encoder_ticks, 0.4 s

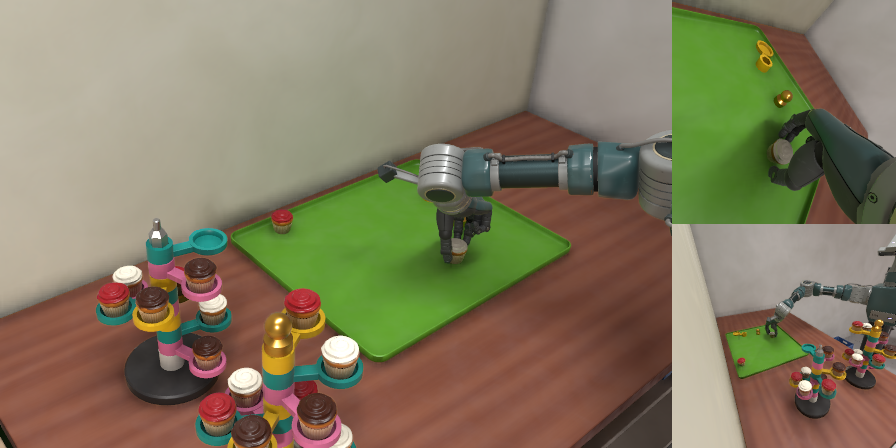R joints 102 64 -116 81 62 -91 105, 529 -517 33, -10 -1 -99, 3 -100 1, 48, tips 15 16 124, 24 78 125, 7 78 125, -10 40 66, -21 39 59. Torso joints 575. Base. Camera 181 508 778, 41 -72 -56, -85 -52 4
3213,2781,731,2967,2757,1010,3239,48,15,16,124,24,78,125,7,78,125,-10,40,66,-21,39,59,575,0,0,2048

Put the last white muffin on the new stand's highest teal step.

3209,2781,733,2961,2764,1012,3231,32,15,26,124,24,68,125,7,68,125,-10,40,65,-21,40,59,575,0,0,2048
